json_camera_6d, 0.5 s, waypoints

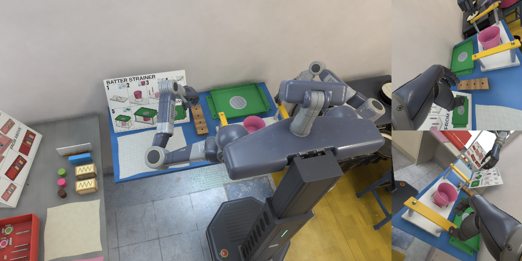R 455 -147 1609, -4 55 84, -97 18 -17, 36, tips 14 21 124, 24 72 125, 7 73 125, -10 40 62, -21 39 56. L -29 -122 1531, -5 52 85, -77 53 -37, 36, tips 15 -21 124, 21 -72 125, 4 -72 125, -12 -73 122, -28 -75 109. Base. Camera 1442, 2 -56 -83
{"right": {"position": [0.455, -0.147, 1.609], "rotation": [0.245, 0.818, -0.521, -0.969, 0.184, -0.168], "gripper": 0.036, "thumb": [0.014, 0.021, 0.124], "index": [0.024, 0.072, 0.125], "middle": [0.007, 0.073, 0.125], "ring": [-0.010, 0.040, 0.062], "little": [-0.021, 0.039, 0.056]}, "left": {"position": [-0.029, -0.122, 1.531], "rotation": [0.640, 0.671, -0.375, -0.767, 0.526, -0.368], "gripper": 0.036, "thumb": [0.015, -0.021, 0.124], "index": [0.021, -0.072, 0.125], "middle": [0.004, -0.072, 0.125], "ring": [-0.012, -0.073, 0.122], "little": [-0.028, -0.075, 0.109]}, "base": [0.000, 0.000, 0.000]}

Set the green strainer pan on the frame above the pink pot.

{"right": {"position": [0.405, -0.274, 1.714], "rotation": [0.220, 0.886, -0.407, -0.974, 0.173, -0.149], "gripper": 0.037, "thumb": [0.015, 0.020, 0.124], "index": [0.024, 0.072, 0.125], "middle": [0.007, 0.073, 0.125], "ring": [-0.010, 0.040, 0.066], "little": [-0.021, 0.039, 0.060]}, "left": {"position": [0.093, -0.240, 1.647], "rotation": [0.266, 0.880, -0.394, -0.962, 0.217, -0.166], "gripper": 0.036, "thumb": [0.015, -0.021, 0.125], "index": [0.021, -0.072, 0.125], "middle": [0.004, -0.072, 0.125], "ring": [-0.012, -0.073, 0.122], "little": [-0.027, -0.075, 0.109]}, "base": [0.000, 0.000, 0.000]}
